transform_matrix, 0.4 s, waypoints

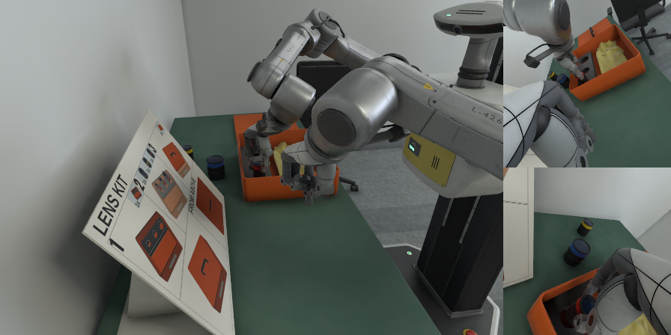R 624 39 905, 1 0 -100, 52 -85 0, 14, tips 15 30 134, 17 73 135, 7 49 67, -11 47 60. L 562 306 973, 0 0 -100, -25 97 0, 0, tips 23 -48 87, 19 -51 134, 6 -47 81, -11 -44 72. Base. Camera 698 751 1300, -7 -87 -49, -99 10 -3
right matrix: 0.854 0.521 0.009 0.624 0.521 -0.854 0.004 0.039 0.010 0.001 -1.000 0.905; gripper: 0.014; thumb: 0.015 0.030 0.134; index: 0.017 0.073 0.135; middle: 0.007 0.049 0.067; ring: -0.011 0.047 0.060
left matrix: -0.967 -0.253 0.004 0.562 -0.253 0.967 -0.001 0.306 -0.004 -0.003 -1.000 0.973; gripper: 0.000; thumb: 0.023 -0.048 0.087; index: 0.019 -0.051 0.134; middle: 0.006 -0.047 0.081; ring: -0.011 -0.044 0.072
base: 0.000 0.000 0.000

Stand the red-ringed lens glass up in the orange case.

right matrix: 0.853 0.521 0.003 0.625 0.521 -0.853 0.000 0.039 0.003 0.001 -1.000 0.902; gripper: 0.000; thumb: 0.015 0.044 0.130; index: 0.018 0.060 0.132; middle: 0.007 0.048 0.068
left matrix: -0.967 -0.253 0.004 0.562 -0.253 0.967 -0.002 0.305 -0.004 -0.003 -1.000 0.973; thumb: 0.023 -0.048 0.086; index: 0.018 -0.051 0.134; ring: -0.011 -0.043 0.072
